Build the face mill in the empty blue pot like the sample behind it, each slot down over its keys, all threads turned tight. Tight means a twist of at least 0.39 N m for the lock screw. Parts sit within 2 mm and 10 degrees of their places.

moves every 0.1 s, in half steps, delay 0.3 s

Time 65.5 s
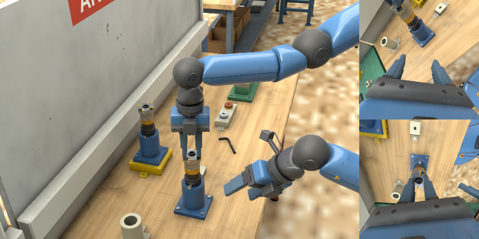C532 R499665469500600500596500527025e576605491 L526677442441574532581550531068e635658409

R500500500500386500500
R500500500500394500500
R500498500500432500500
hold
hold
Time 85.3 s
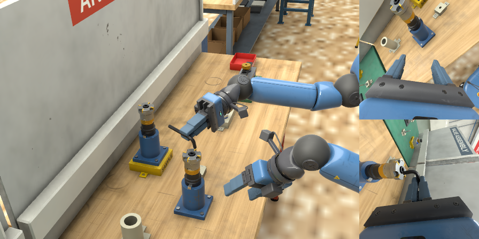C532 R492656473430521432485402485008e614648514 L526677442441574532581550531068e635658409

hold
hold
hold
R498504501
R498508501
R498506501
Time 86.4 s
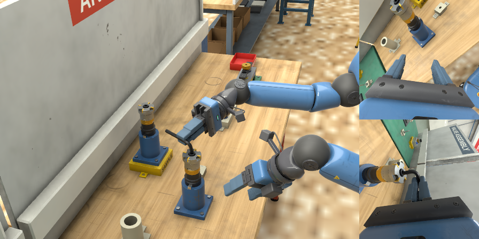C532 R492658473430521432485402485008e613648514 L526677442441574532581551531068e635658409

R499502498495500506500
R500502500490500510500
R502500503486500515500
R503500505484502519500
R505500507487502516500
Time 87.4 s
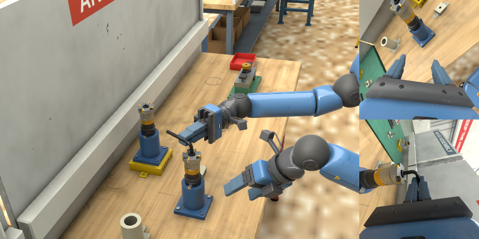C532 R493657473428499430501400501008e613648514 L526677442441574532581551531068e635658409

R500502500
R501504502503504500500
R501504502503506500500
hold
R500500503500500500500
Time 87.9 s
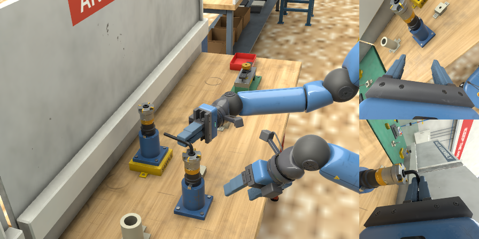C532 R492658473437499422500400501008e608645516 L526677442441574532581551531068e635658409

hold
R500500503500500500512
hold
hold
hold
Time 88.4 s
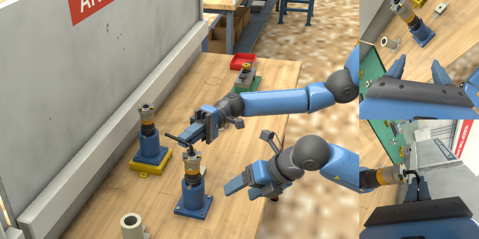C532 R492659473435500424500400500008e609645516 L526677442441574532581551531068e635658409

R502498499502500499500
R502500496512504489500
R503500498522506482500
R503498500524504478500
R502500499526502477500
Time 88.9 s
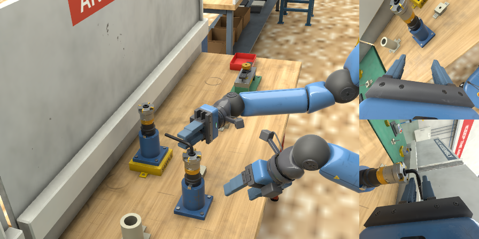C532 R492659473435505425497400496020e610646515 L526677442441574532581550531068e635658409

R500500500526502477500
R500502500526500477500
R500502500526500477500
R498500501526500474500
R500502500526500474500
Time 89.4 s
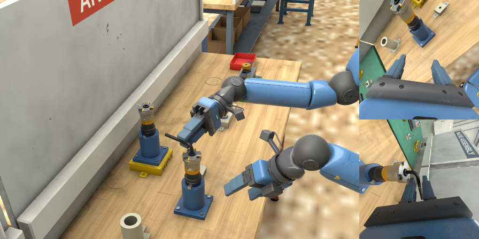C532 R493659473437536431476407474020e609646514 L526677442441574532581551531068e635658409

R502500499526500477500
R501500502526500477500
R501500502526500477500
R500500500526498477500
R500502500526500477500
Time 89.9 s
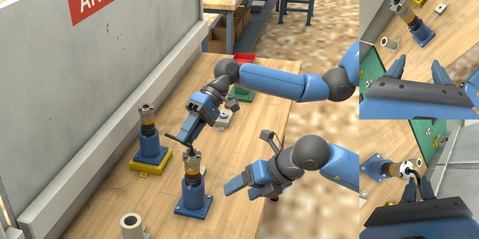C532 R493659473448564443457423453020e601640511 L526677442441574532581551531068e635658409

R502500499524500476500
R503500500524500478500
R501498502515500487500
hold
hold
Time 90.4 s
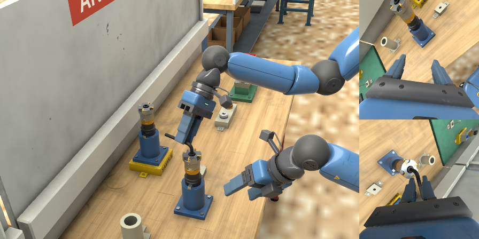C532 R493660473463583459444445439020e590630506 L526677442441574532581551531068e635658409

R500498500500500500480
hold
hold
hold
hold
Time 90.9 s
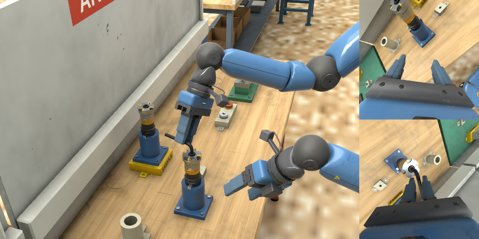C532 R493660473466587463441450436020e589629505 L526677442441574532581551531068e635658409

hold
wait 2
R504500502500514500500
R506500505500526500500
R506500505500532500500
R508500504499534498500
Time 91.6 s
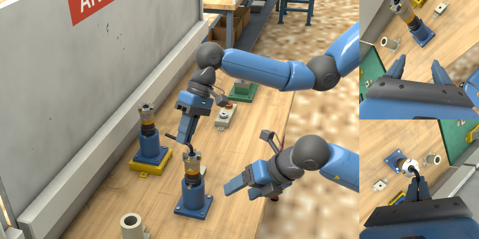C532 R493660474464586465438450440008e590630505 L526677442441574532581550531068e635658409

R508500504499534498500
R508500504499534498500
R508500504499536498500
R510500503499536498500
R510500503499534498500
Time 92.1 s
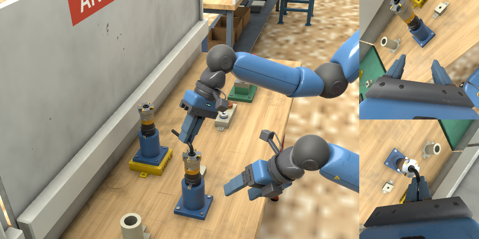C532 R495660475455586476424450458008e595634503 L526677442441574532581550531068e635658409

R508500501499532498500
R506502501496522498500
hold
hold
R500500500499498498500
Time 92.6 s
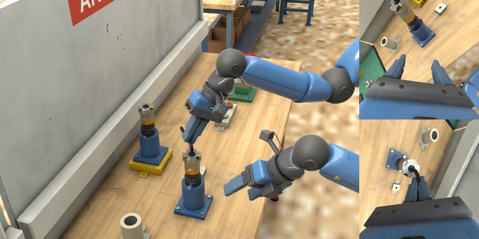C532 R496659476451586489416450479008e598636500 L526677442441574532581551531068e635658409

R499498498499492498500
R499492498
R503484500
R519472506
R537466518500496500500
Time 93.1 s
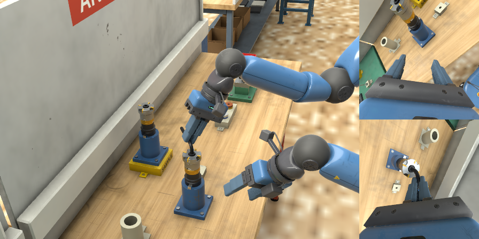C532 R496660476452587487416450477008e597636501 L526677442441574532581550531068e635658409

R543502543513476498500
R536536565528452498500
R528550568537432496500
R523548564541420496500
R520546559541414496500
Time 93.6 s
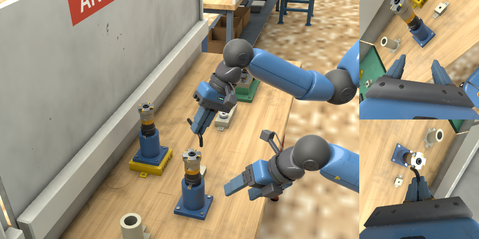C532 R505660486456589488425456450008e602640505 L526677442441574532581551531068e636658409

R523544557540412494500
R526544558538410495500
R526544558535408495500
R526544558531408493500
R526544558530408491500
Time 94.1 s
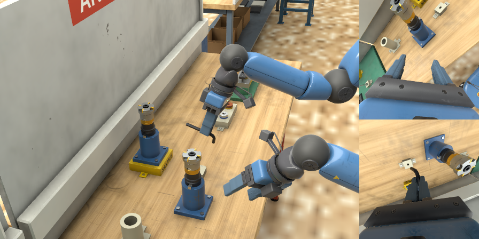C532 R511673503469595491490487401008e604642511 L526677442441574532581550531068e635658409

R526546558528406490500
R526546558523406491500
R526544558520406491500
R527542556519406489500
R526542558516404489500
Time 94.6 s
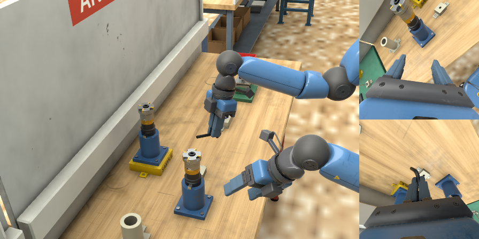C532 R517685517483598494564507423008e605643517 L526677442441574532581550531068e635658409

R524544559512406489500
R528546564509414489500
R527548566508428490500
R523542557503460493500
R517530542
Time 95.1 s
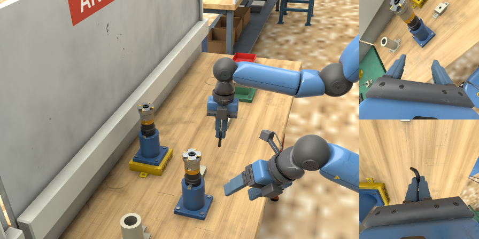C532 R524697534497600499600503500008e605643522 L526677442441574532581550531068e635658409

R511514522
hold
hold
hold
hold
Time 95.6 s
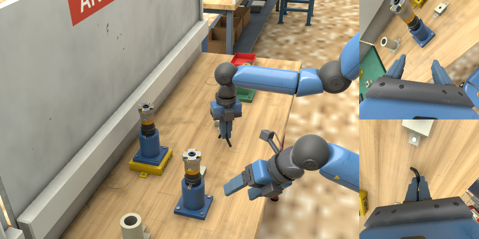C532 R528704543500600500598500518008e606643526 L526677442441574532581551531068e635658409

hold
R500506500500500500506
R500512500
R503512500
R506510501
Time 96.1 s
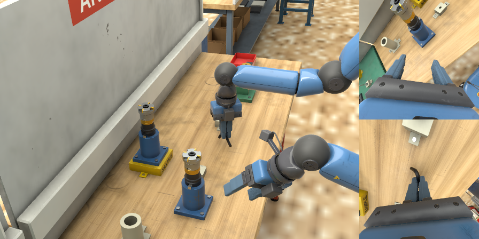C532 R528705543500600500598500518008e606643525 L526677442441574532581551531068e635658409

R511510502
R514514502500500500506
R512516504
R510514503
R507512500
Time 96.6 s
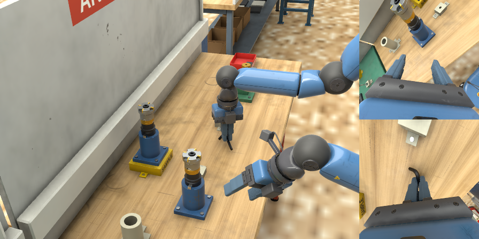C532 R530709543500600500598500518008e608644525 L526677442441574532581551531068e635658409

R506512501
R506514501
R504514499
R503512498
R502508499
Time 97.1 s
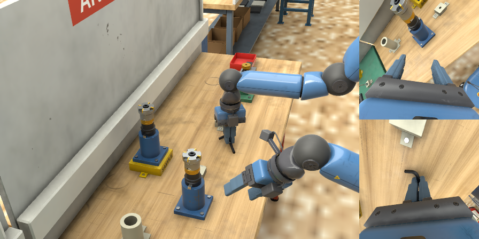C532 R532711544499600500598501517008e609645525 L526677442441574532581551531068e635658409

hold
hold
hold
R500502500502500499540
R500502500502500499540
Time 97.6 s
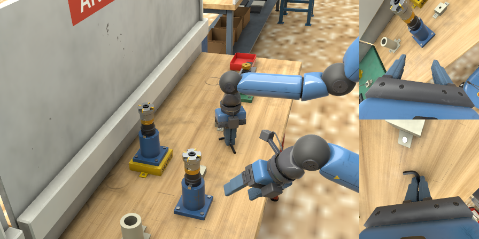C532 R532712544500600500598500518008e609645525 L526677442441574532581551531068e635658409

R500502500500500500540
R500500500500500500540
R500500500500500500540
R500500500500500500540
R500500500501500502537
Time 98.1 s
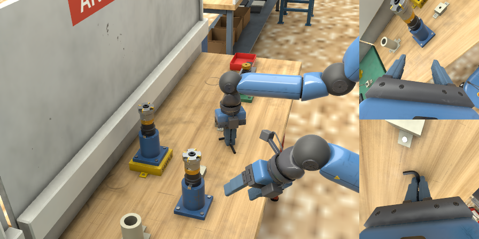C532 R532712544500600500598500518019e609645525 L526677442441574532581551531068e635658409

hold
R500500500500500500500
hold
hold
hold
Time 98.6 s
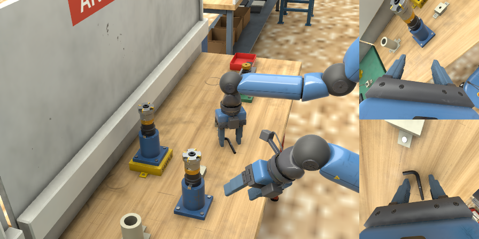C532 R532713544500600500598500518070e609645525 L526677442441574532581551531068e635658409

R500486500
R500462500
R503450498501500509500
R512454496504500524500
R518458495509500533500
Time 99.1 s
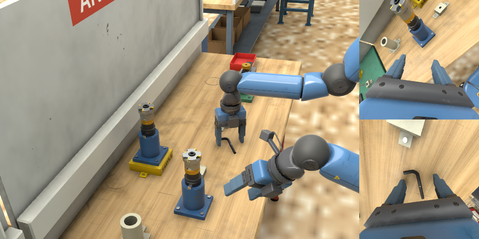C532 R532709544500600500598500518070e610645525 L526677442441574532581550531068e635658409

R521458495509500538500
R521460495509500538500
R519460496509500538500
R519462496509500533500
R521464495507500527500
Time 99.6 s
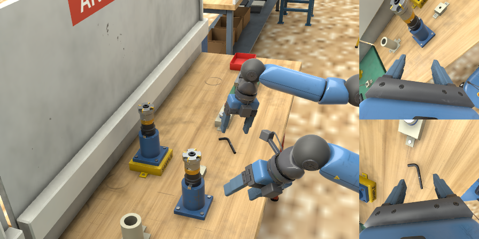C532 R536697543471595507594527518070e630654520 L526677442441574532581551531068e635658409

R517472496504500519500
hold
R500498500501500502500
hold
hold
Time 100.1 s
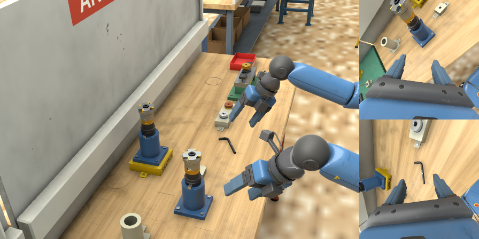C532 R541689542451587512586546520070e645657517 L526677442441574532581551531068e635658409

hold
hold
hold
hold
hold
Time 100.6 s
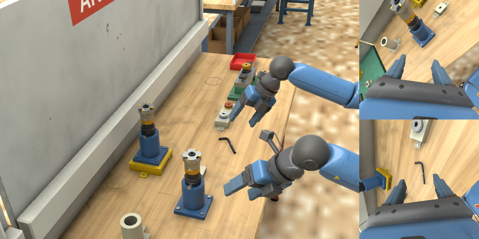C532 R540689542451587512587546520070e644657517 L526677442441574532581551531068e635658409

hold
hold
hold
hold
hold
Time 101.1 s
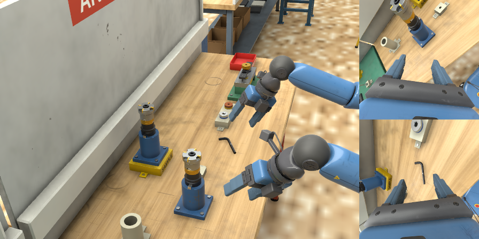C532 R540689542451587512587546520070e644657517 L526677442441574532581550531068e635658409

hold
hold
hold
hold
hold
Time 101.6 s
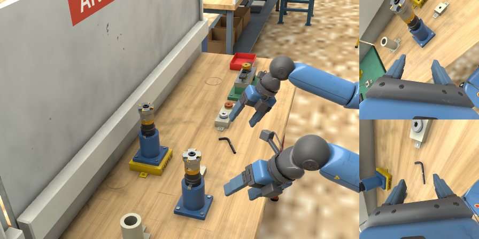C532 R540689542451587512587546520070e644657517 L526677442441574532581551531068e635658409

done
